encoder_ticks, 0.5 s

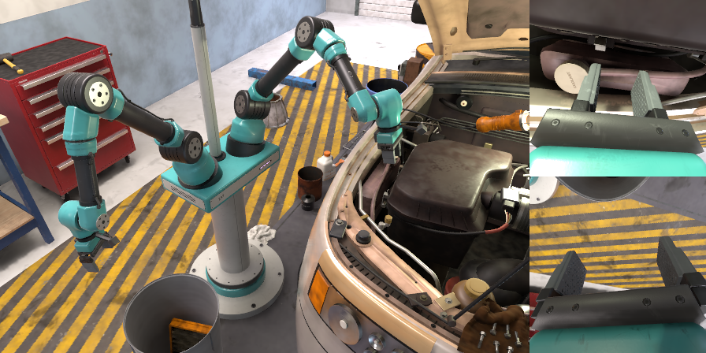R joints 75 17 127 -1 18 -106, 74 -660 823, 7 5 -100, 51 -86 -1, 94. L joints -18 38 89 -33 50 42, 715 130 1045, 24 2 -97, 10 -100 0, 42. Camera 1102 -977 1802, -53 60 -60, 78 63 -4
2904,2241,3496,2034,2253,847,94,1838,2486,3064,1674,2613,2531,42

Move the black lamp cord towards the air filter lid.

2905,2242,3496,2034,2253,846,94,1852,2358,3117,1702,2670,2470,34
